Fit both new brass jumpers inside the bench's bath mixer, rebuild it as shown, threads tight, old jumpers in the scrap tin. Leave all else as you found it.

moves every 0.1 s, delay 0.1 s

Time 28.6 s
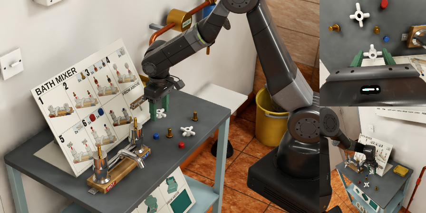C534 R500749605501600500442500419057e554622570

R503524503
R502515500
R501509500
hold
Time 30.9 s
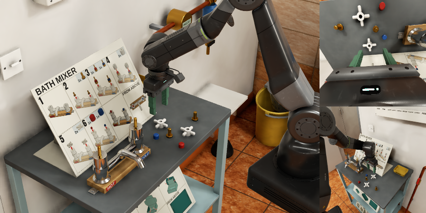C534 R498737603500600500442500419060e559619568

R479468464
R478473461
R476478459
R475481458
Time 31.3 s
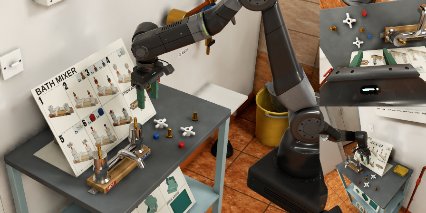C534 R489723588501600501442501419060e563616560

R475486457
R474489456
R474492455
R474495455
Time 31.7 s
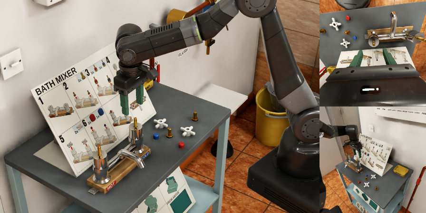C534 R477717569501600501442501419060e559618553

R474498455
R474501455
R475505456
R476509459
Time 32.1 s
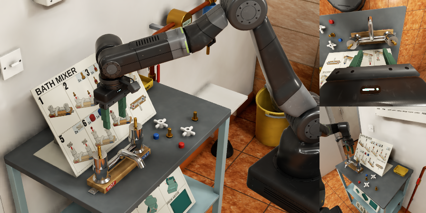C534 R465716549501600501442501419060e551623545

R482513468
R489517479
R495523491
R499529498
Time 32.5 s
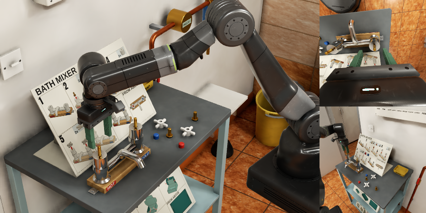C534 R456722534501600501442501419060e543630538

R501531500
R502529500
R501521500
R501513500
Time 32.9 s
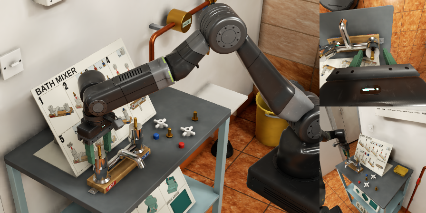C534 R456735534501600500442501419060e538634537

R502506500
hold
hold
R501499501500500500460
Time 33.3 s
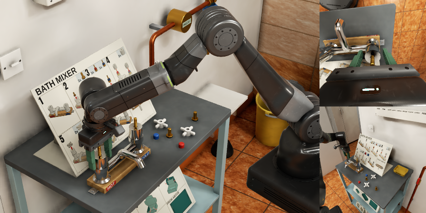C534 R456739534501600500442501419060e537635536

R501499501500500500460
R501499500500500501460
hold
R501499500500500500460
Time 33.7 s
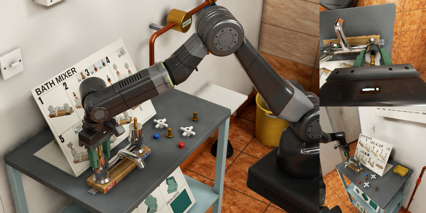C534 R456739534500600500442500419042e537635536

R501499501500500500490
R501499501500500500490
R501499500500500500490
hold
hold
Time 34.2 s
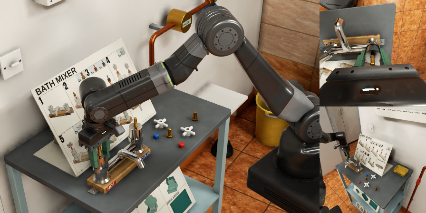C534 R456739534500600500442500419041e537635536

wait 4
R502492500
R502484500
R501477500
R501473500
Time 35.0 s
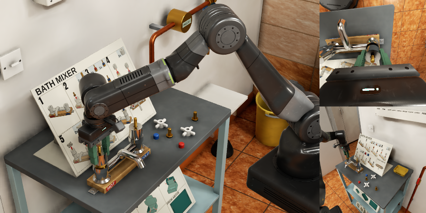C534 R456734534500600500442500419041e538634537

R501471500
R502471500
R503472499
R507475497
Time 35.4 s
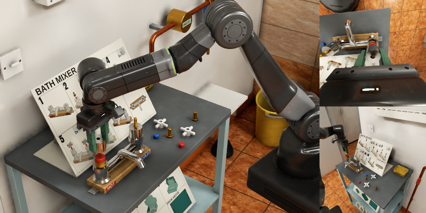C534 R456722534500600500442500419041e542630537

R516488492
R524504487
R528522485
R527536486
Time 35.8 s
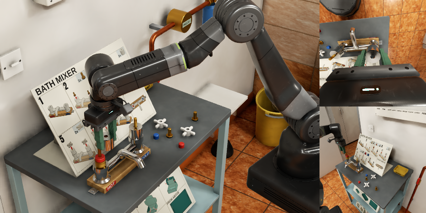C534 R463720529500600500442500419041e548626537

R521546489
R515550492
R510550495
R507547497
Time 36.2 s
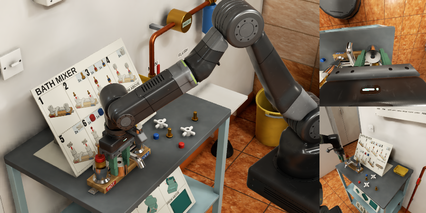C534 R471741525500600500442501419041e547627533

R504538499
R502527500
R502517501
R501509500
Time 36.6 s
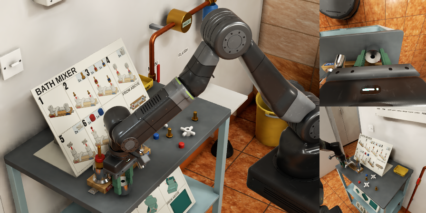C534 R473757524500600500442500419041e540634530

R501503500
R501500500
hold
hold
R500500500500500500519
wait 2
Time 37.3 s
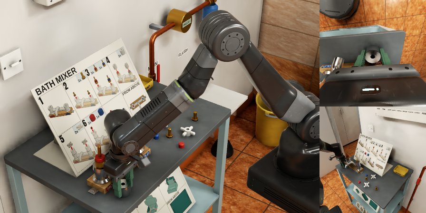C534 R473758524500600500442500419041e539635529

R501500501
hold
hold
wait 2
R501492500
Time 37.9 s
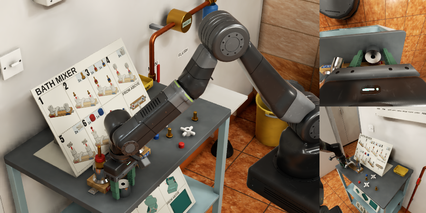C534 R473758524500600500442500419060e539635529

R501482500
R501469501
R502458505
R504452514
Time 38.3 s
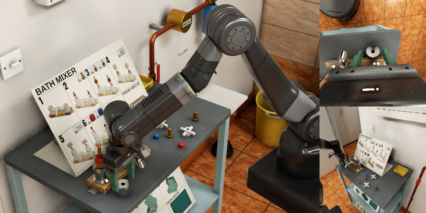C534 R473749525500600500442500419060e542632531

R506453524
R507458534
R508464540
R509470545
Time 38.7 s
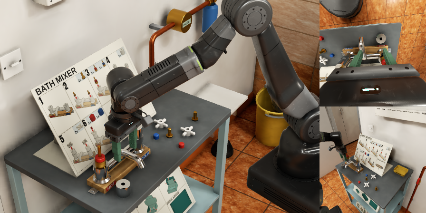C534 R475729536500600500442500419060e553623538

R509474548
R510480550
R510487549
R508498541
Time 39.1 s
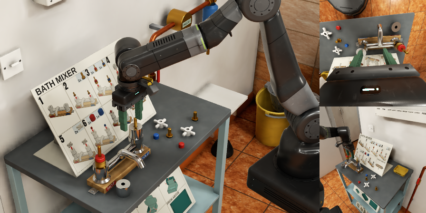C534 R479719557500600500442500419060e560617548

R506509531
R504522517
R503531506
R501533500
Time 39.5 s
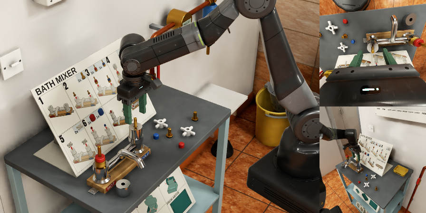C534 R481726568500600500442500419060e559618553

R501531499
R501523500
R502514500
R502506500
